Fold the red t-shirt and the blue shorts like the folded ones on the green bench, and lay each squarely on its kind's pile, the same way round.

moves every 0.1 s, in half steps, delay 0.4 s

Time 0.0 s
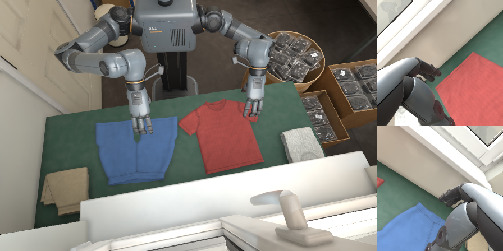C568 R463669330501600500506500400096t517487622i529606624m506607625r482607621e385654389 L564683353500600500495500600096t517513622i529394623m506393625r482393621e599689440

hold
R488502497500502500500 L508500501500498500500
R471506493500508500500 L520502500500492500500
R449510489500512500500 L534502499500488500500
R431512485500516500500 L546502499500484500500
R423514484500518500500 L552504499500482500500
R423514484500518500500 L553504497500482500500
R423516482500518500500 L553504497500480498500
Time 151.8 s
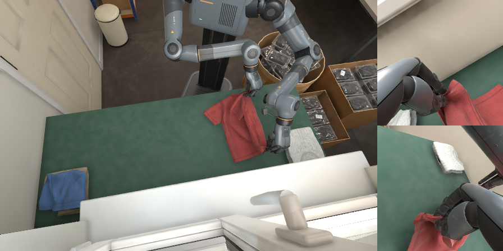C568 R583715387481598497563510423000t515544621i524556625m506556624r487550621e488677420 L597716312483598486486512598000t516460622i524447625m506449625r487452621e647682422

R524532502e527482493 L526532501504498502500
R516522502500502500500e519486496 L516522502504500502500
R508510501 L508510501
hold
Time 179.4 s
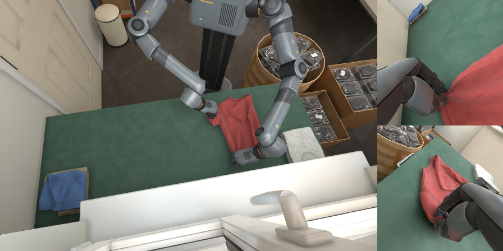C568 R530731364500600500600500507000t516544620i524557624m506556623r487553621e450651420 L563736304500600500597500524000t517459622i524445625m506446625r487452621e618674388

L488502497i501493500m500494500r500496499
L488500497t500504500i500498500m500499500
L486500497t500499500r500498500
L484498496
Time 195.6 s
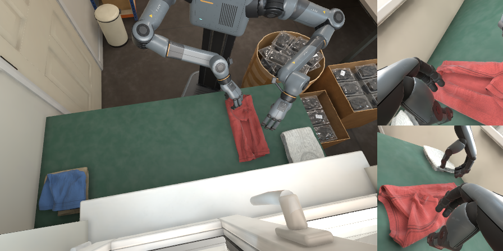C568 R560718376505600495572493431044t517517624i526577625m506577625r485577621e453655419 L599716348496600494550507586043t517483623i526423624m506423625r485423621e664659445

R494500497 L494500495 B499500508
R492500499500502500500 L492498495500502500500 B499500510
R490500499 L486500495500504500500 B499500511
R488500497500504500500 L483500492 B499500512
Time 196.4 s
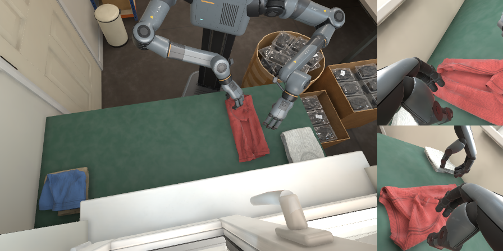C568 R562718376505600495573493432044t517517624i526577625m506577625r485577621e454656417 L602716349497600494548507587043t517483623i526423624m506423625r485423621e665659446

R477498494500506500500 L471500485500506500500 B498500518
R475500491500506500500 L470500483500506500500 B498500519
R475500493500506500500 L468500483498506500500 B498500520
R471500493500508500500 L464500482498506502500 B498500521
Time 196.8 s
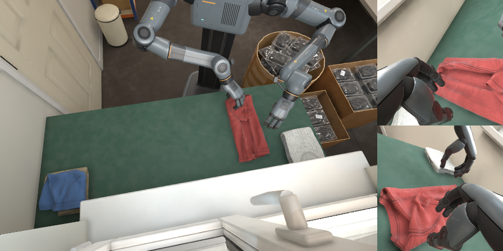C568 R563718377505600495573493432044t517517624i526577625m506577625r485577621e455656415 L603716349497600494548506588043t517483623i526423624m506423625r485423621e666660447

R471500493500508500500 L462498482500508502500 B498500522
R469500491500508500500 L460498480500508500500 B497500522
R467500491500508500500 L460500478500508500500 B497500523
R467500491500508500500 L458500480500508500500 B497500523
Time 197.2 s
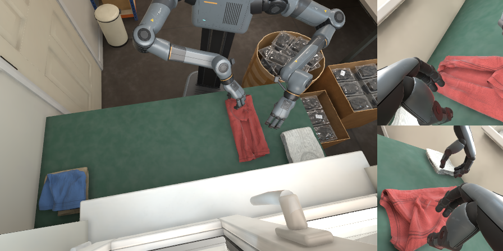C568 R564718377505600495574493433044t517517624i526577625m506577625r485577621e455656413 L604717349497600494546507588043t517483623i526423624m506423625r485423621e667662448

R467500491500508500500e479490510 L456498479500510500500 B498500524
R465500490502508500500 L454498477500510500500 B498500524
R463500490502510500500 L456500476500508500500 B497500524
R463500490500510502500 L456500476500508500500 B497500524
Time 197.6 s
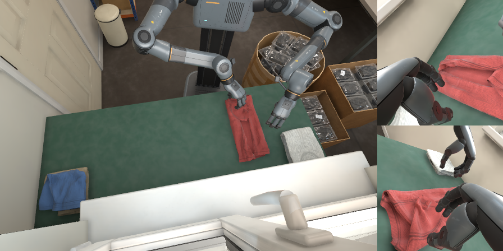C568 R564718377505600495574493434044t517517624i526577625m506577625r485577621e455656410 L605717350497600494546507589043t517483623i526423624m506423625r485423621e667666449

R463500492498510502500 L454498479498510500500 B497500524
R465500490500510500500 L454500477498510502500 B498500524
R463500488500510500500 L454500477500510502500 B498500524
R463500488500508500500 L454500475500510500500 B497500523
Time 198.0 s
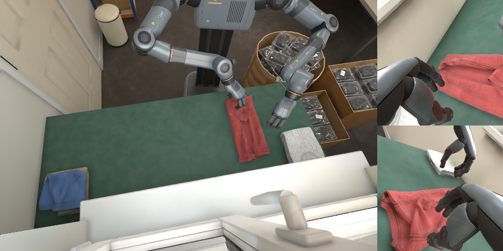C568 R565718377505600496575493434044t517517624i526577625m506577625r485577621e455654408 L606717350497600494546506589043t517483623i526423624m506423625r485423621e666671450

R465500490500508500500 L454500477500508500500 B497500523
R465498492500510500500 L456498479500508500500 B498500522
R465500492500510500500 L458498480500508500500 B498500522
R467502491500508500500 L458500478500508500500 B497500521
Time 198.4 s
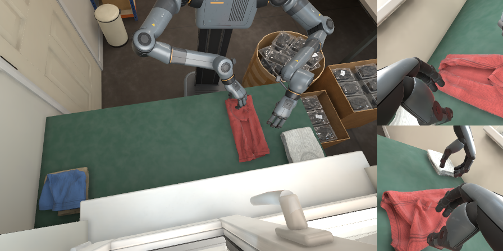C568 R565718377505600495575493434044t517517624i526577625m506577625r485577621e455654406 L606717350497600494546507588043t517483623i526423624m506423625r485423621e664675452

R467500491500508500500e479486512 L458500478498508500500 B497500520
R467498493500508500500e479484512 L460498480498510500500 B498500519
R469500493500508500500e479492514 L462498482500508500500 B499500518
R471502491500508500500e479496514 L464500482500506500500 B498500517
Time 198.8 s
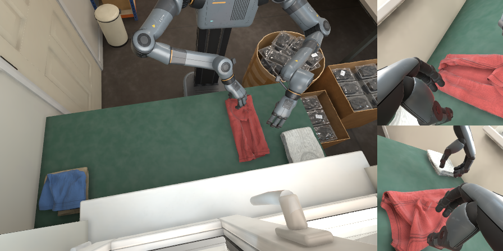C568 R565718377505600495575493434044t517517624i526577625m506577625r485577621e455653404 L606717350497600494546506589043t517483623i526423624m506423625r485423621e662677452

R473500491500506500500e483496512 L466502482500508500500 B498500516
R474498495500506500500 L465498484500508500500 B498500515
R476498496500506500500 L469498485500506500500 B499500513
R477500494502506500500 L471500487500506502500 B499500511
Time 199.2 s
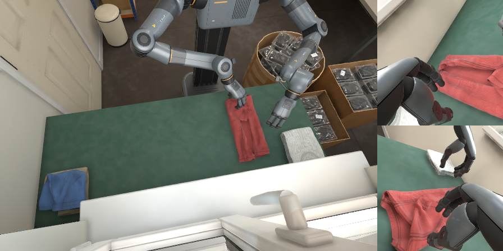C568 R564718377505600495574493433044t517517624i526577625m506577625r485577621e455651403 L605717350497600494546507589043t517483623i526423624m506423625r485423621e660679453

R479500494502506500500 L473500487 B499500510
R480500496 L477500488500504500500 B499500509
R484500498500504502500 L481500492 B499500508
R486500497 L485500492500504500500 B499500506
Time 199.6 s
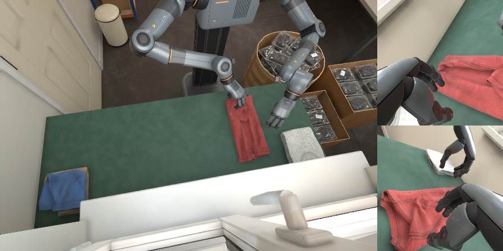C568 R564718377505600495574493433044t517517624i526577625m506577625r485577621e455650402 L604716349497600494547507588043t517483623i526423624m506423625r485423621e658679452

R488500497500504500500 L486500495 B499500505
R490500499 L486498495500502500500
R492500499 L488498495498502500500
R494500499498502500500 L490500497498502500500
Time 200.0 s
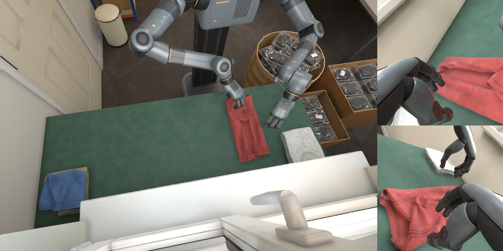C568 R563718376504600496574494433044t517517624i526577625m506577625r485577621e454649402 L603717349497600494548507588043t517483623i526423624m506423625r485423621e657680452

R494500499 L494500497500502500500
hold
L500500500
hold
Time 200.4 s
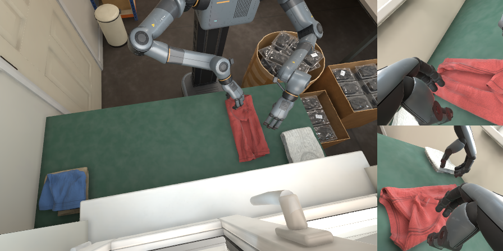C568 R561718376505600495573493432044t517517624i526577625m506577625r485577621e453649403 L601717348497600494549507587043t517483623i526423624m506423625r485423621e656680451

hold
hold
R500500504500502500500 L497500514500498500500
R497500506500504500500 L495500532500494500500
R497502510500506500500 L491502545500492500500
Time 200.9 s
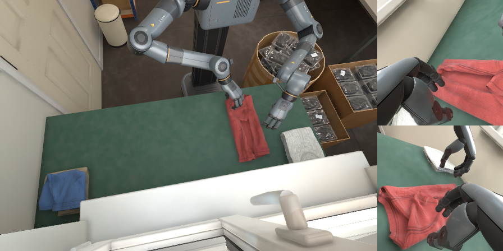C568 R561718376505600495572493431044t517517624i526577625m506577625r485577621e453649403 L601716348497600494549507587043t517483623i526423624m506423625r485423621e656680451

R497502512500508500500 L488506555500492500500
R499504514500508500500 L488508559500490500500
R499506514500508500500 L486508557500490500500
R499506512500508500500 L484510557500490500500
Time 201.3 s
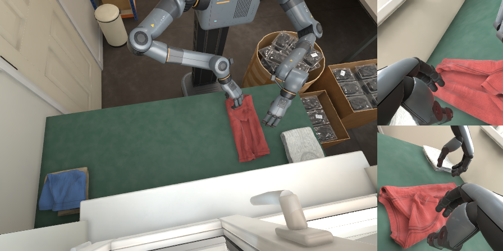C568 R560718377505600495570493429044t517517624i526577625m506577625r485577621e453650404 L599717354497600494546507589043t517483623i526423624m506423625r485423621e657682455

R499508512500506500500 L484512557502490500500
R499508512500506500500 L484514557502490500500
R501510514500508500500 L482514559500492500500
R501514514500506500500 L480516558500494500500
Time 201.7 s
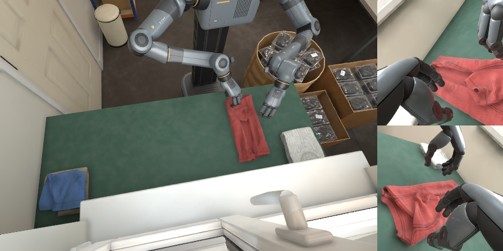C568 R560719380504600495566493425044t517517624i526577625m506577625r485577621e453652404 L596719367497600493539508592043t517483623i526423624m506423625r485423621e659686465

R501518512500506500500 L480520558502492500500
R501520510500506502500 L481524552502492498500
R501524510502506502500 L481528544502494498500
R501532508502506500500 L486536535502494500500
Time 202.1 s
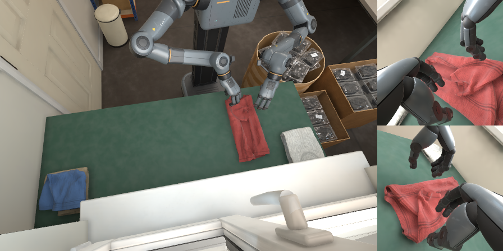C568 R560722383504600495562493422044t517517624i526577625m506577625r485577621e453655404 L593722380497600493533507594043t517483623i526423624m506423625r485423621e659689475

R503538508 L489544525
R501536506500502500500e508518501 L493542513500498500500
R502528504 L495532508500498500500
R500516500 L498518504
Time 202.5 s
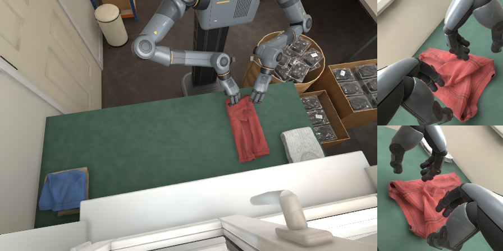C568 R560727385503600495558494419044t517517624i526577625m506577625r485577621e455660404 L589728390498600494527506596043t517483623i526423624m506423625r485423621e656693483

hold
L500500500
hold
R500502500 L502502500
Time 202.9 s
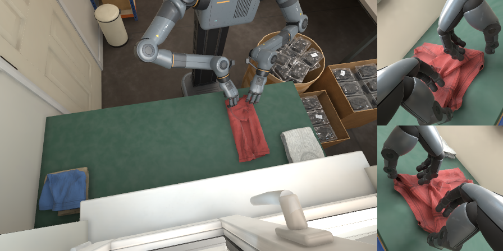C568 R560734386503600495557494418044t517517624i526577625m506577625r485577621e456664405 L588735392498600494526506596043t517483623i526423624m506423625r485423621e654695486

R502512500 L500512500
R502520498 L500522500
R502522498 L500524502
R502520498 L500520502
R502518498 L500516500
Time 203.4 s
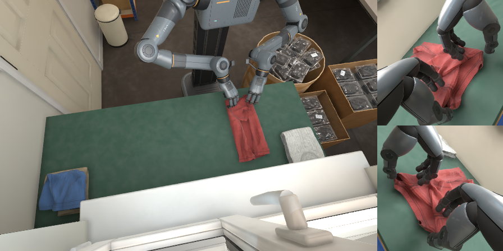C568 R561735386503600495557494418044t517517624i526577625m506577625r485577621e457664405 L588736392498600494526506596043t517483623i526423624m506423625r485423621e654696486

R500514500 L500516500
hold
R500512498t500499500 L502514500
R500510498i500501500 L502512500
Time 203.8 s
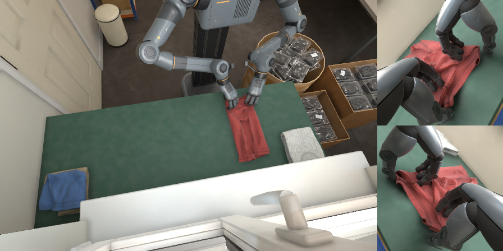C568 R561738385504600495557494418043t517517624i526576625m506577625r485577621e458667405 L588739392498600494526507596044t517483623i526423624m506423624r485423621e653696487

L502510500i500499501
R498508500
hold
Lt501501501i500499500
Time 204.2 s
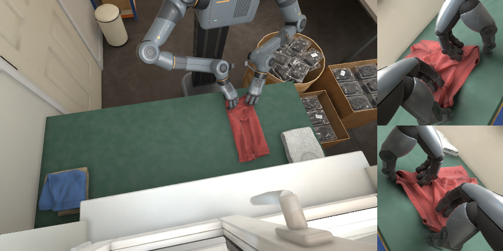C568 R561738385504600495557494418044t517516624i526576624m506577625r485577621e458667405 L588739392498600494526506596044t516483623i526423624m506423624r485423621e653696487

Ri500502501 L500510500m500500501
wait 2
Rt500505500i500495500m500494500r500494500 L500510500t500494500i499506500m500505500r500505500
R500508498t500511500i499489500m500489500r501489500 L500510498t500489500i499512500m500511500r501511500
R502508496t500505499i500497499m500499499r501494500 Lt501492499i500505499m500503499r501506500
Rt501517497i499489498m500496499r500495500 L500510496t502475494i499512497m500507498r500505500
Rt503528491i499482495m500492497r500495500 Lt504463487i499518494m500512496r500505500
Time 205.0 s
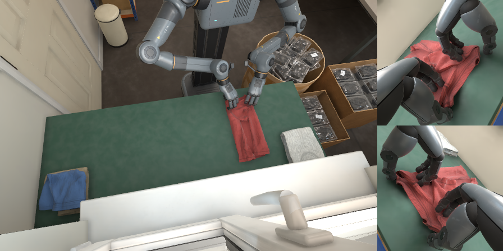C568 R561738385504600495557494418043t517517624i526576625m506576625r485576621e458667405 L588739392498600494526506596043t517483624i526424625m506424625r485424621e653696487

R500508498t504534487i498477493m500488497 L500508496t504464486i498519494m500513497
Ri498481494r500496500 Lt503479490i499514495m500511497r500504500
Rt502514494i499487496m500493499r500496500 L502508502t502485493m500508498r500504500
R498506502t501510496i499489497r500496500 Lt502489496i499511497m500505499r500504500
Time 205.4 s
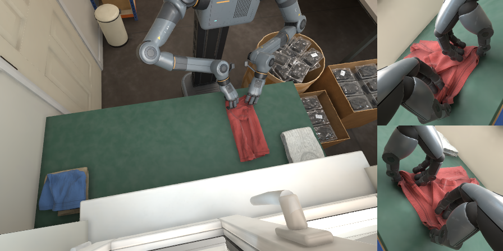C568 R562738385504600495557493418016t518535621i525566624m506569623r486568621e458667405 L587740391498600494526506596010t518461620i525438623m506431623r486433621e653697486

R498508500t501507498i499490498m500495500r500495500 L500508500t501494498i499509498m500504500r500504500
Rt500502500i499493499r500495500 Lt501499500i499506499m500502500r500503500
Rt500499501i500495499m500497500 Lt500501502i500504500m500502501r500503500
R498510502t499497502i500497500r500497500 Lt500503502i500502500m500501501
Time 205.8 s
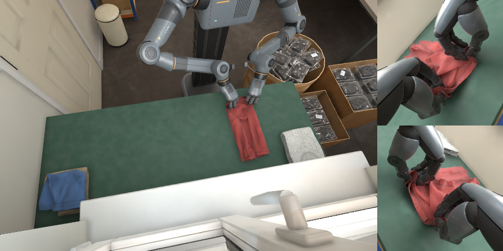C568 R562738384504600495558493418000t518545618i525560623m506563623r486563621e458667405 L587740391498600493526507596001t518456618i525439623m506438622r486438621e653697486

Rt499496502i500499500m500498500 Lt500504502i500501500m500500501
Rt500495502m500499500r500498500 L502510502t500504501m500500501r500502500
Rt500496502 Lt499504501i500499501
Rt500496502i500501501 Lt499503501m500499501
Rt500497501r500499499 Lt499503501
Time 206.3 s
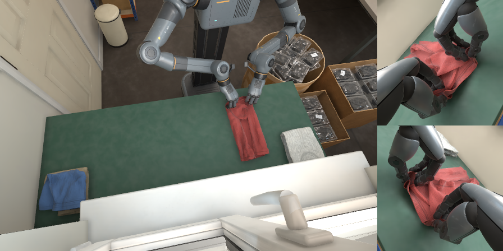C568 R562738384504600494558493419002t518541620i524558624m506562624r486558621e458667405 L587740391498600493526507596003t518460621i525441623m506439623r486442621e652697486

Rm500499501r500498499 Li500498501
hold
Rt500499500 Lt500501500
Rt500507498i500497499m500497499 Lt501493498i500503499m500502500
R498510502t502519493i499490496m500493497 Lt502481493i499510497m500505499
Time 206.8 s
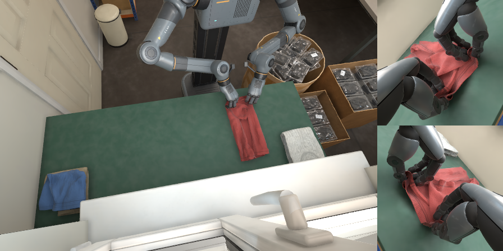C568 R562738384504600494557493418009t517535623i524558624m506562624r487555621e458667405 L587739391498600493526507596010t517466623i525440624m506439623r487444621e653697486

Rt504530486i499483493m500490496 Lt504470486i499516493m500508497
R496508504t504528486i499482492m500490496 Lt503472486i499517493m500509497
Lr500501500
Rt504527486i498481492m500490497r500499500 Li499518493m500509497
Rt504527485m500489496r500498500 Lt504473486i498519492m500510496r500502500
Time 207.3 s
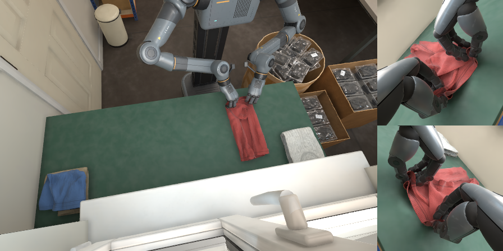C568 R562738384504600494558493418001t517541621i524557624m506559623r487555621e458667405 L587740390498600493526507596001t518459621i525442624m506441623r487444621e653697486

Ri498480491 L502510502
Rt504528485i498479491r500498500 Lm500511496
Lr500501500
R496502502500502502500 L502504502502500498500
R496492500500502504500m500488496r500499500 L502492502502500496500i498520492
R496478498m500488495 L502478498502500496500t504472486r500501500
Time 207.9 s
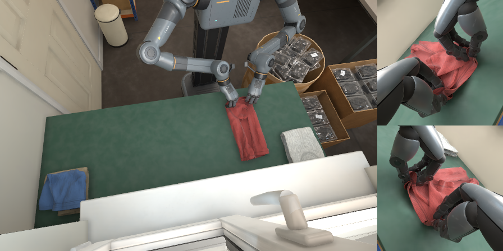C568 R562738384504600494558493418000t517542621i524557624m506559624r487553621e458667405 L587739391498600493526507596000t518458621i525442624m506441624r487446621e653697486

R499462494500500504500t504529484r500499500 L503462492502498496500t504472485i498520491
R501454490500500504500i498479491 L503454490t504471485m500511496r500501500
R502454484 L505452486502500498500r500501500
R502454480502502502500i498479490 L506454482i498521491m500512495
R502456478t505530484i498479490r500499500e499462486 L506454477r500501500
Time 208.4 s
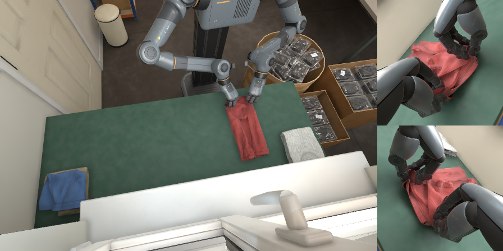C568 R561735384502600494557494418000t517542621i524557624m506558624r487552621e458665404 L588736390500600494526505596000t517458621i524442624m506442624r487447621e653696484

R502458476502500500500e499462488 L505458474502500500500t504470484
R503462472504500500500 L505460472
R503462470m500488495 L505462470504500500500
R503464466502500500500 L508464465r500501500
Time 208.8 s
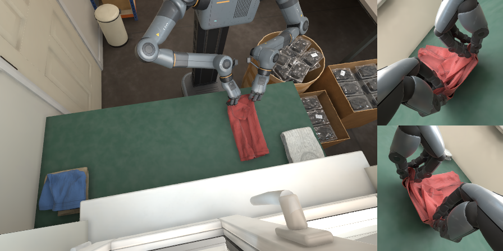C568 R562725381500600495556495418000t517542621i524556625m506558624r487552621e458658402 L589726387501600495526504597000t517458622i524442625m506442625r487448621e654694478

R504468462502500500500 L506468462502500500500i498522490
R506472460502500500500 L506470460502500500500
R506476460504500500500i498478490 L506474458504500500500
R506480458504500500500 L508480457
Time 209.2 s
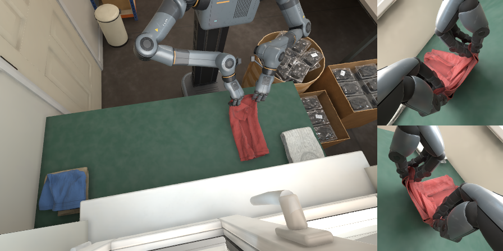C568 R562716375500600497557497418000t517542622i524556625m506558625r487551621e458652400 L590717381501600498526502597000t517458622i524442625m506442625r487448621e654692469

R506482456504500500500 L508484457502500500500
R507484454 L509484455504500502500
R507486454502500500500t505531484r500499500e519484488 L509484453504500502500
R509488453504500500500 L507488450504500500500
